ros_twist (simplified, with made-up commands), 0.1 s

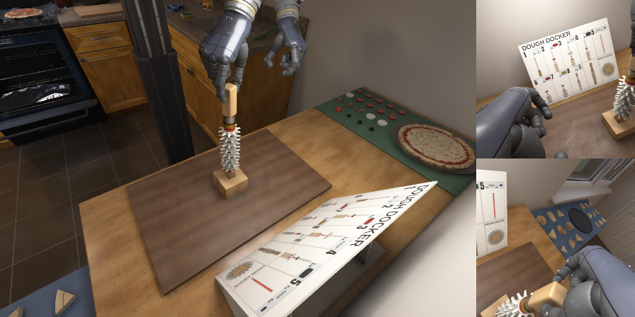R 521 -10 353, 0 0 -100, 40 -92 0, 17, tips 16 26 124, 16 71 125, 6 45 63, -10 42 56, -22 41 51. L 440 193 315, 0 -41 -91, -100 0 0, 30, tips 16 -16 107, 16 -78 108, 6 -44 74, -10 -40 66, -22 -39 59. Base. Camera 878 -225 584, -57 39 -72, 55 84 2

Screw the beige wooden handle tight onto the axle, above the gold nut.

right_twist: {linear: {x: 0.004, y: 0.004, z: -0.001}, angular: {x: 0.01, y: 0.00, z: 1.93}}
right_gripper: {position: 0.025}
right_thumb: {thumb_x: 0.000, thumb_y: 0.000, thumb_z: 0.000}
right_index: {index_x: 0.000, index_y: 0.000, index_z: 0.000}
right_middle: {middle_x: 0.000, middle_y: 0.010, middle_z: 0.010}
right_ring: {ring_x: 0.000, ring_y: 0.000, ring_z: 0.040}
right_little: {little_x: 0.000, little_y: -0.010, little_z: 0.040}
left_twist: {linear: {x: 0.000, y: 0.000, z: 0.000}, angular: {x: 0.00, y: 0.00, z: 0.00}}
left_gripper: {position: 0.030}
left_thumb: {thumb_x: 0.000, thumb_y: 0.000, thumb_z: 0.000}
left_index: {index_x: 0.000, index_y: 0.000, index_z: 0.000}
left_middle: {middle_x: 0.000, middle_y: 0.000, middle_z: 0.000}
left_ring: {ring_x: 0.000, ring_y: 0.000, ring_z: 0.000}
left_little: {little_x: 0.000, little_y: 0.000, little_z: 0.000}
cmd_vel: {linear: {x: 0.000, y: 0.000}, angular: {z: 0.00}}
